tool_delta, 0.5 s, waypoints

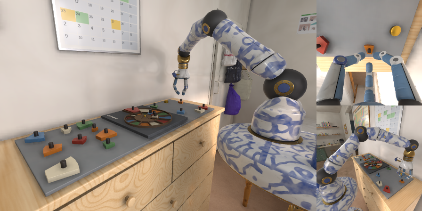R 152 188 1001, 0 100 0, -33 0 95, 23, tips 0 -20 146, 17 10 146, -17 10 146. Base. Camera 266, 0 27 96, 100 -2 0

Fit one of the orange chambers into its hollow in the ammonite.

R502499535500500500501t500501500i499500500m501499500 B500500500
